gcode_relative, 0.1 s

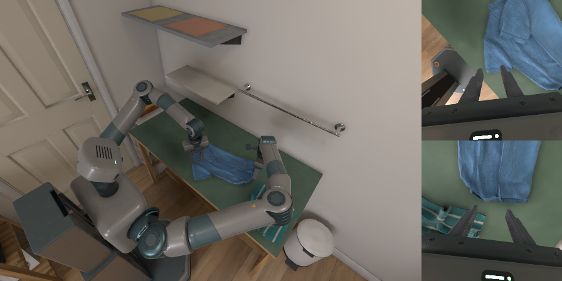R 696 -301 73, 4 1 -100, 97 23 4, 71. L 484 -16 131, 0 0 -100, 87 -49 0, 44. Base. Camera 44 -499 995, 52 45 -73, 67 -75 2

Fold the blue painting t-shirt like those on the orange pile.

T1 G91 G1 X-5.3 Y3.3 Z1.2 A0.1 B0.1 C0.0 S66.7
T2 G91 G1 X-0.4 Y-1.4 Z-3.8 A0.4 B0.0 C3.5 S43.7
